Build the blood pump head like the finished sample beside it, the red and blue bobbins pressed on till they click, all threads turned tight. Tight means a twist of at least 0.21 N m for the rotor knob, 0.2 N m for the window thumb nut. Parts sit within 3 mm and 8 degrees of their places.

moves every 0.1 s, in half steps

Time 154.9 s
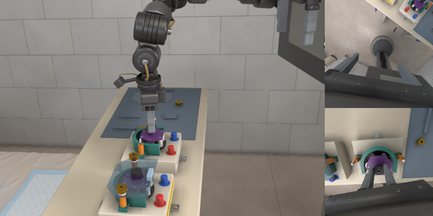C525 R486630499500600500506500600027e506539552 L570557463500600500483500599110e576477397

R498502501500608500500e500500500
R498502501500610503500e500500500
R498502501500610503500e500502500
R498502501500608500500e500498500
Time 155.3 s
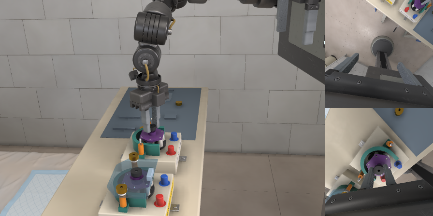C525 R486630498500600500575500566027e506539551 L570557463500600500483500599110e576477397

R498502501498608501500
R498502501498608501500e500500503
R498502501498608501500e500498503
R498502501500608500500e500496503
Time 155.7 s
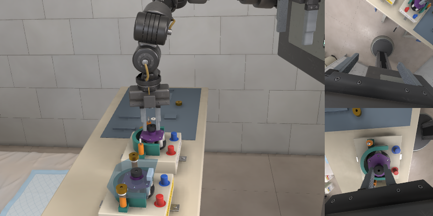C525 R486631498500600500600500493027e506539552 L570557463500600500483500599110e576477397

R498502501500608500500e500500500
R498502501501610502500e500500500
R498502501500608500500e498508504
R498502501498608501500e500502500
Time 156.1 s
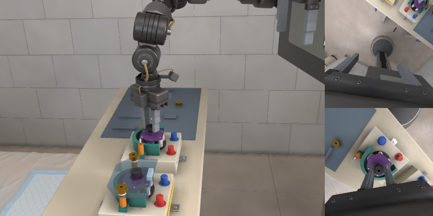C525 R486631498500600500565500424027e506539552 L570557463500600500483500599110e576477397

R498502501501602502510
R498502501501564502506
R498502501500524500500
hold
